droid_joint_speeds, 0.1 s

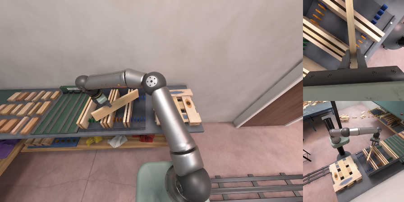R joints -16 58 65 76 117 -88 -48, 471 424 199, 16 -22 -96, -77 -64 2, 15. Torso joints 579. Base. Camera 11 148 739, 67 -2 -74, -3 -100 0

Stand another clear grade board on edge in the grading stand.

[-0.39, 0.20, 0.00, -0.50, -0.20, -0.03, -0.70, 1.00, 0.000, 0.000, 0.000, 0.00]
